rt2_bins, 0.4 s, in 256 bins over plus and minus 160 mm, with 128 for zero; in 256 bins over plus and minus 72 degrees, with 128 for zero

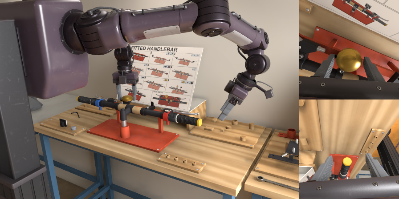R 445 -463 161, -13 49 -86, -97 -25 0, 70. L 497 19 137, 0 0 -100, 31 -95 0, 63. Base. Camera -479 -784 545, 78 54 -32, 55 -83 -5

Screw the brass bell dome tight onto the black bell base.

0 128 128 128 128 128 128 92 128 128 128 127 128 219 110 128 128 128
